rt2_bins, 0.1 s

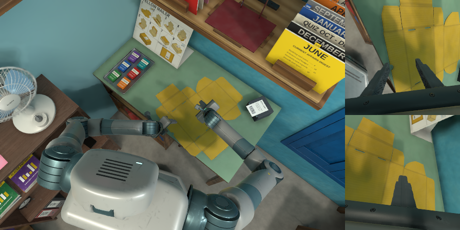R 653 -119 131, 62 29 -73, 75 -49 44, 0. L 471 21 86, 41 -28 -87, 72 -49 49, 70. Base. Camera 90 -107 1369, 33 10 -94, 30 -96 0

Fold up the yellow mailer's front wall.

0 128 128 113 128 128 128 255 128 128 128 128 128 128 115 128 128 128
